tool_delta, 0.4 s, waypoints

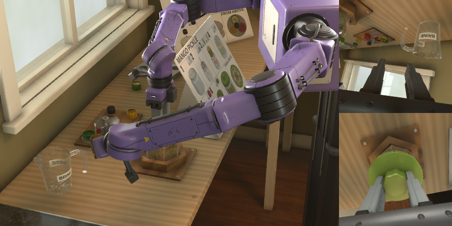R -45 808 1414, 0 100 0, 38 0 93, 40. L -190 767 1224, -36 53 77, -90 1 -43, 38. Base. Camera 944, -1 48 88, 100 3 0

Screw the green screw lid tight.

R501501501500500503491 L500500501500500500500 B500500500
